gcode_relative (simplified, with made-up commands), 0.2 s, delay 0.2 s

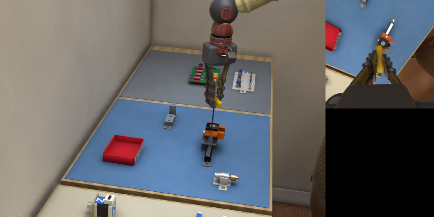R 502 273 187, 1 -1 -100, -71 -70 0, 14. Camera 54 1682 844, 36 -83 -43, -91 -42 4

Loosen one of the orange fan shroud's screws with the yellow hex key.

G91 G1 X0.0 Y0.0 Z0.0 A0.5 B0.1 C24.3 S0.2
